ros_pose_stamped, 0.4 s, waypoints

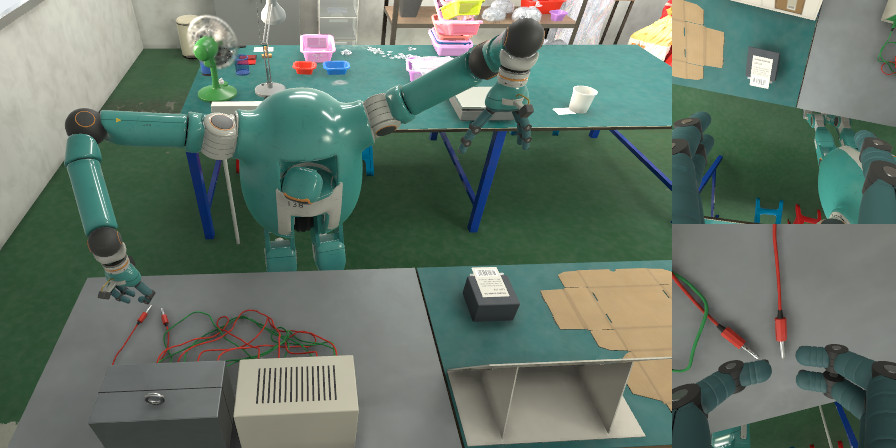R 305 -508 74, -7 4 -100, -44 -90 0, 19, tips 0 -19 129, 12 17 130, -12 17 131. L 397 382 522, 0 0 -100, 0 -100 0, 126, tips 0 75 145, 12 -74 147, -12 -74 147. Base. Camera 1204 -163 1052, -74 17 -65, 21 98 2
right_pose: {position: {x: 0.3045, y: -0.5081, z: 0.0737}, orientation: {x: -0.973, y: 0.227, z: 0.041, w: 0.012}}
right_gripper: {position: 0.0190}
right_thumb: {thumb_x: 0.0000, thumb_y: -0.0188, thumb_z: 0.1293}
right_index: {index_x: 0.0115, index_y: 0.0175, index_z: 0.1304}
right_middle: {middle_x: -0.0115, middle_y: 0.0172, middle_z: 0.1307}
left_pose: {position: {x: 0.3973, y: 0.3824, z: 0.5219}, orientation: {x: 1.000, y: 0.000, z: 0.001, w: 0.000}}
left_gripper: {position: 0.1261}
left_thumb: {thumb_x: 0.0000, thumb_y: 0.0751, thumb_z: 0.1454}
left_index: {index_x: 0.0115, index_y: -0.0741, index_z: 0.1465}
left_middle: {middle_x: -0.0115, middle_y: -0.0741, middle_z: 0.1465}
base: {forward: 0.0000, left: 0.0000, turn_left: 0.000}

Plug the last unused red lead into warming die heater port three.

right_pose: {position: {x: 0.3212, y: -0.5127, z: -0.0019}, orientation: {x: -0.970, y: 0.238, z: 0.041, w: 0.012}}
right_gripper: {position: 0.0189}
right_thumb: {thumb_x: 0.0000, thumb_y: -0.0192, thumb_z: 0.1296}
right_index: {index_x: 0.0115, index_y: 0.0181, index_z: 0.1304}
right_middle: {middle_x: -0.0115, middle_y: 0.0176, middle_z: 0.1306}
left_pose: {position: {x: 0.3975, y: 0.3824, z: 0.5217}, orientation: {x: 1.000, y: 0.000, z: 0.001, w: 0.000}}
